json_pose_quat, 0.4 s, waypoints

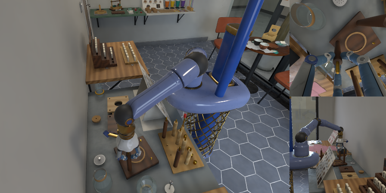R 501 393 156, 0 0 -100, -85 -52 0, 16, tips 0 -17 146, 14 8 146, -14 8 146. Base. Camera 522 784 815, -17 -75 -64, -98 20 2
{"arm": {"position": [0.501, 0.393, 0.156], "rotation": [0.002, 0.872, -0.490, 0.000], "gripper": 0.016, "thumb": [0.000, -0.017, 0.146], "index": [0.014, 0.008, 0.146], "middle": [-0.014, 0.008, 0.146]}, "base": [0.000, 0.000, 0.000]}

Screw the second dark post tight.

{"arm": {"position": [0.502, 0.393, 0.158], "rotation": [0.002, 0.933, -0.360, 0.000], "gripper": 0.021, "thumb": [0.000, -0.020, 0.146], "index": [0.016, 0.010, 0.146], "middle": [-0.015, 0.009, 0.147]}}
